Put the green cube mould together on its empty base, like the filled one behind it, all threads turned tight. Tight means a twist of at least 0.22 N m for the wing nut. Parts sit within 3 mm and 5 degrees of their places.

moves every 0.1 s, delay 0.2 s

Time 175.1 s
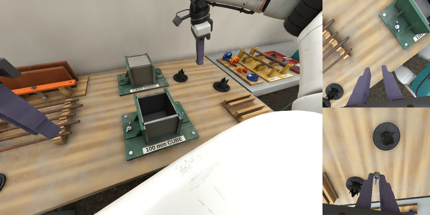C549 R547573382528596502503497600015e583514329 L441556281500600500598500479028e395490221 E470550

R477501444492530498500
R477501444492530497500
R478501445493530496500
R478502445492530494500
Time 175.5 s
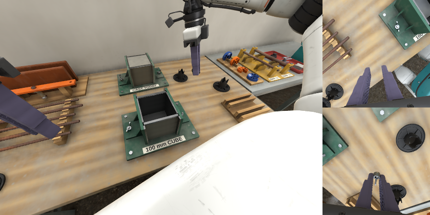C549 R538573358525595482547504588015e583513328 L441555281500600500598500479028e395490221 E470550

R477504445492529493500e497496500
R478509448492527492500
R480515452492525492500
R485522462493520493500
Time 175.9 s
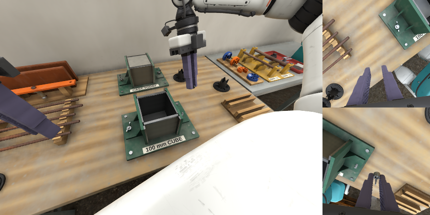C549 R529573335521591463580506560015e583512328 L441555281500600500598500479028e395490221 E470550

R489526474495514495500
R493523486497508497500
R497516494
R499508498
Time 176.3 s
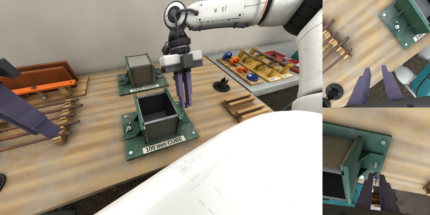C549 R522582319518585450594501534015e581514330 L441556281500600500598500479028e395490221 E470550

hold
hold
hold
R500502501
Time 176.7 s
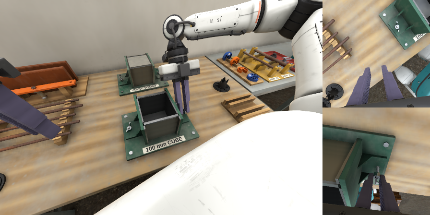C549 R521586317517584448595500531015e580516330 L441556281500600500598500479028e395490221 E470550

R500504501
R500506501
R500507500
R500508500
R500509500
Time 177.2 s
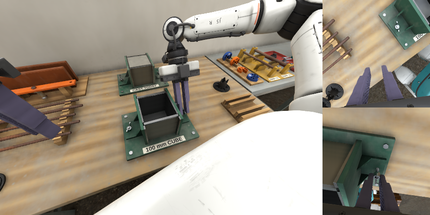C549 R521588317517584448595500531015e580516331 L441556281500600500598500479028e395490221 E470550

hold
R500502501
hold
hold
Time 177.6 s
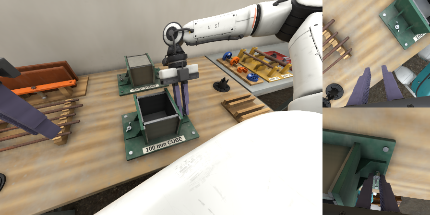C549 R522590317517584448595500531015e580517331 L441556281500600500598500479028e395490221 E470550

R500502501500500500513
hold
hold
hold
R500497500501500500500
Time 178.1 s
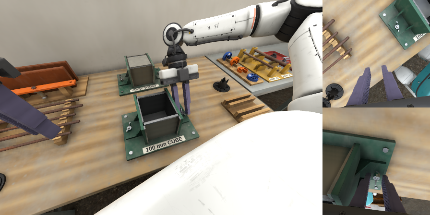C549 R522591317517584448595500531028e580518331 L441556281500600500598500479028e395490221 E470550

R500493500
R500493500506500502512
R500496501513500504500e516490490
R501499502519500506500e521490487
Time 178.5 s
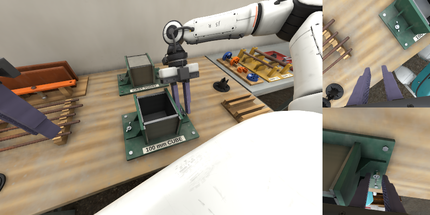C549 R522589317517585449595500531038e580517331 L441556281500600500598500479028e395490221 E470550

R502501504523500508500
R501501504524500509500
R501501503522500507500
R500501503516500505500
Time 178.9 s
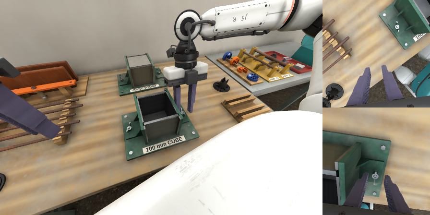C549 R522589319507597477595500531040e589514326 L441555281500600500598500479028e395490221 E470550

R500500502510500503500
R501500501505500502500
R500500500502500501500
hold
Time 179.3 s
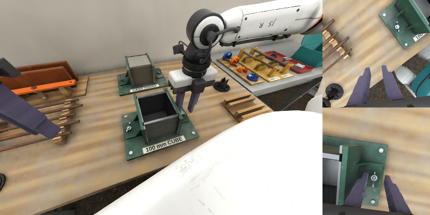C549 R522589320500600499595500531040e596514321 L441556281500600500598500479028e395490221 E470550

hold
hold
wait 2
R501500500
hold
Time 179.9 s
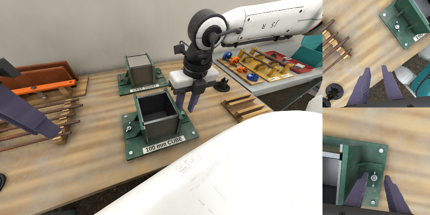C549 R522589320500600500595500531040e597514321 L441555281500600500598500479028e395490221 E470550

hold
hold
R501501511
R503501521e502501499
R509500519
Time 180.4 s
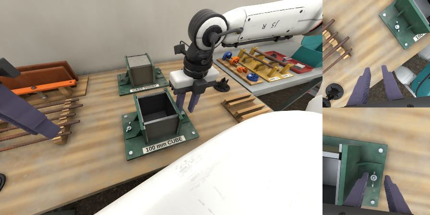C549 R522589320500600500595500531040e597515321 L441555281500600500598500479028e395490221 E470550

R515499511
R519500499
R519501488
R513501479
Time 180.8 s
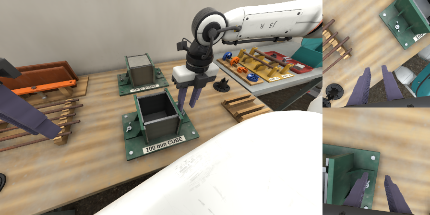C549 R526589327499600500595501531041e601517319 L441556281500600500598500479028e395490221 E470550

R505500474
R495500477
R486500486
R481500498
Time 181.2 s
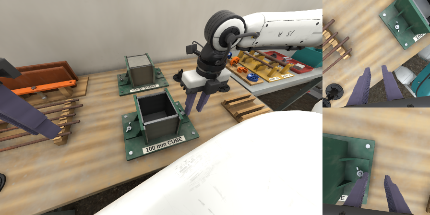C549 R531590319499600500595500531040e606521316 L441556281500600500598500479028e395490221 E470550

R480500508e481484509
R485500519
R492500526
R502500525
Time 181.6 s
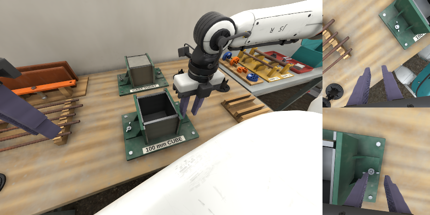C549 R525590317501600500595500531040e599515320 L441556281500600500598500479028e395490221 E470550

R512500517
R518500505
R520501494
R516501483
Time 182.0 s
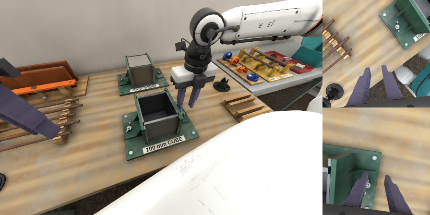C549 R525589326500600499595501531041e600516320 L441555281500600500598500479028e395490221 E470550

R510500476
R500500474
R491500480
R483501492
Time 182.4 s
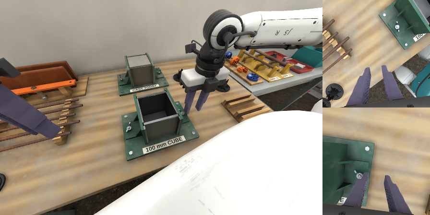C549 R531590321499600500595500531040e606521316 L441555281500600500598500479028e395490221 E470550

R479501502e479482511
R482500514e483486508
R488500523
R497500526
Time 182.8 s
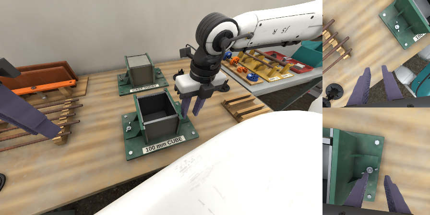C549 R525590317501600500595499531040e600516320 L441556281500600500598500479028e395490221 E470550

R507500522
R515500511
R519500500
R519501488
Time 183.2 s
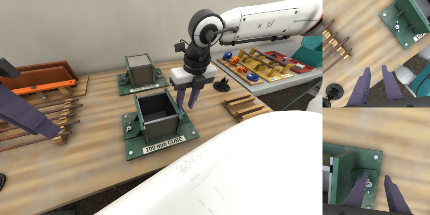C549 R524590326500600499595500532041e599516320 L441556281500600500598500479028e395490221 E470550

R514501479
R505500475
R496500476
R486500487
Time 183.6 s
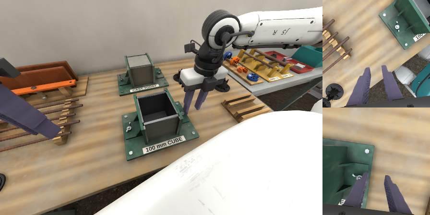C549 R531590322499600500595500531040e606521316 L441556281500600500598500479028e395490221 E470550

R481501497e479480510
R480501508e480484510
R484500519
R493500525
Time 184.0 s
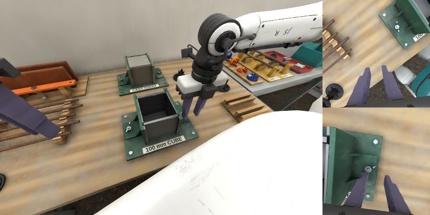C549 R526590316500600500595500531040e601516319 L441556281500600500598500479028e395490221 E470550

R502500526
R512500516
R517500506
R519500494
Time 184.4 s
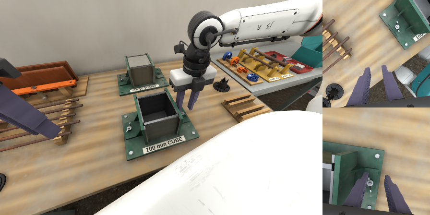C549 R523590325500600500595500532040e598515321 L441556281500600500598500479028e395490221 E470550

R517500483e517516491
R510500477
R503501474
R491501481
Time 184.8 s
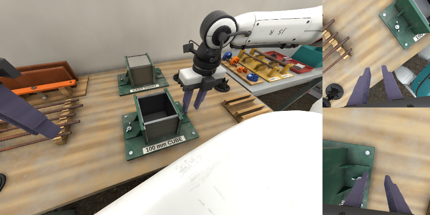C549 R530590324499600501595501531041e606522317 L441556281500600500598500479028e395490221 E470550

R483500491
R480500502
R481500513
R488500522
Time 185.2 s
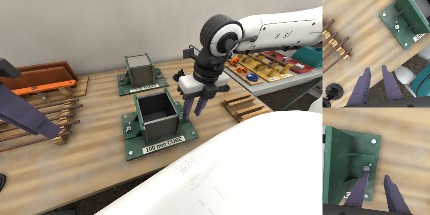C549 R528590316500600500595499531039e602519319 L441556281500600500598500479028e395490221 E470550

R495501525
R497502506
R496503486
R495505485
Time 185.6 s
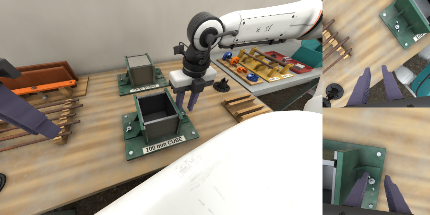C549 R523591323500600499595500531040e597517322 L441556281500600500598500479028e395490221 E470550

R497506494
Re498498500
R500501500
hold
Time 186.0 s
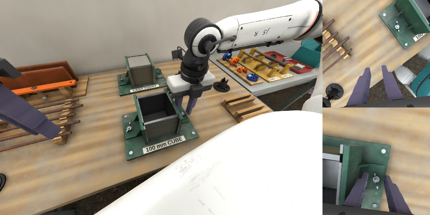C549 R521593319500600500595500531040e596517323 L441556281500600500598500479028e395490221 E470550

hold
R500500500500500500460
hold
hold
hold
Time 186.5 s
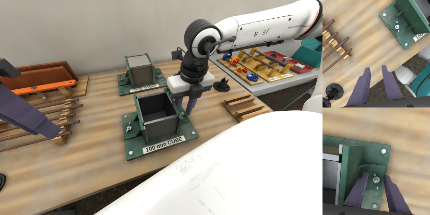C549 R521593319500600500595500531040e595516323 L441556281500600500598500479028e395490221 E470550

hold
hold
R500500501500503500500
R500500501500517500500
R500500500500532500500
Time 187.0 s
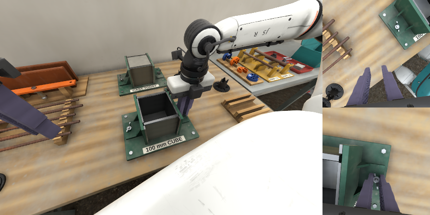C549 R521593319500600500595500531014e595516323 L441556281500600500598500479028e395490221 E470550

R500500500500539500500e499494498
R500500500500540500500
R500500500500541500500
R500500500500539500500
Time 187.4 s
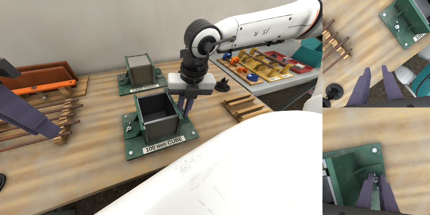C549 R521593319500600500600500492014e595515322 L441556281500600500598500479028e395490221 E470550

R500500500500525500500
R500500500500511500500
hold
hold
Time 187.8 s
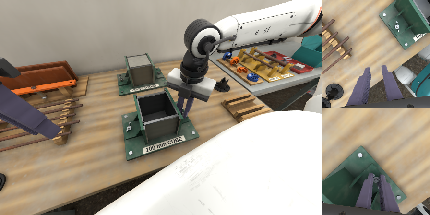C549 R521593319500600500585500447015e595514322 L441556281500600500598500479028e395490221 E470550

R500500500500502500513
hold
hold
hold
R500500500500502500500
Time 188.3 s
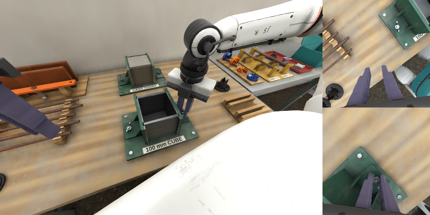C549 R521593319500600500584500445015e595514322 L441556281500600500598500479028e395490221 E470550

hold
R500499501
R500494500
R500488500
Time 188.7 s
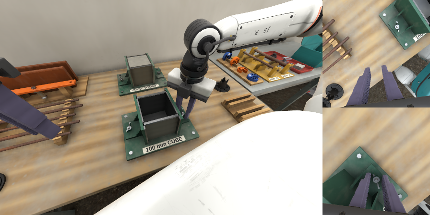C549 R521593319500600500583500444028e595514322 L441556281500600500598500479028e395490221 E470550

R501477500e503491494
R503466500500500500540e505489491
R509458501500500500540e511492489
R517455502500500500540e516498487
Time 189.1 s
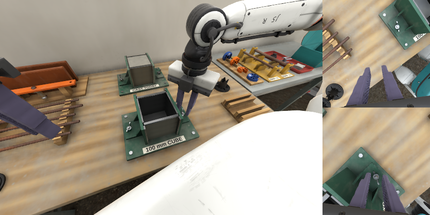C549 R521585319500600500583500444028e596512321 L441555281500600500598500479028e395490221 E470550

R528457503500500500540e522505484
R535463503500500499532
R537471503
R533479503
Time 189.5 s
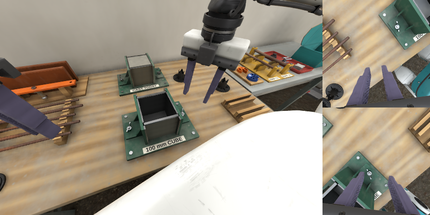C549 R530566320499600500583501444068e603512315 L441556281500600500598500479028e395490221 E470550

R524486503
R515492502
R507497500
R502499500499500500500
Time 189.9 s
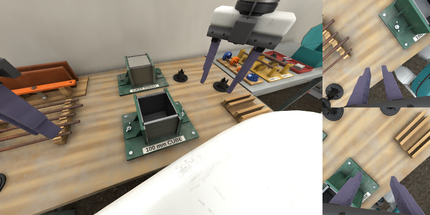C549 R543558321500600501583501444070e611518310 L441556281500600500598500479028e395490221 E470550

hold
hold
hold
hold
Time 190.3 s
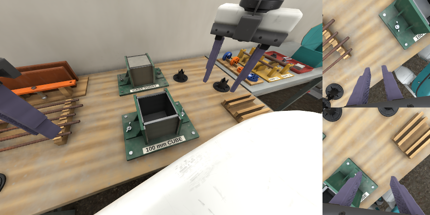C549 R544557321500600500583500444070e612519309 L441556281500600500598500479028e395490221 E470550

hold
hold
hold
hold
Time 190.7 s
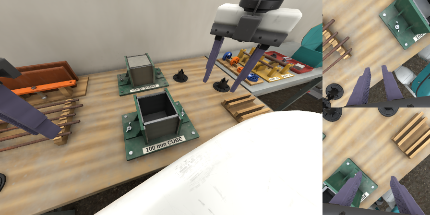C549 R544557321500600500583500444070e612519310 L441556281500600500598500479028e395490221 E470550

hold
hold
hold
hold
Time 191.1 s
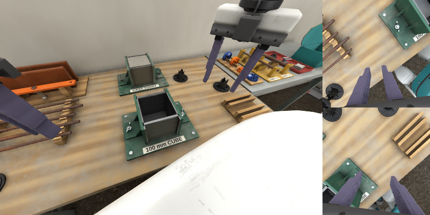C549 R544557321500600500583500444070e612519310 L441556281500600500598500479028e395490221 E470550

done
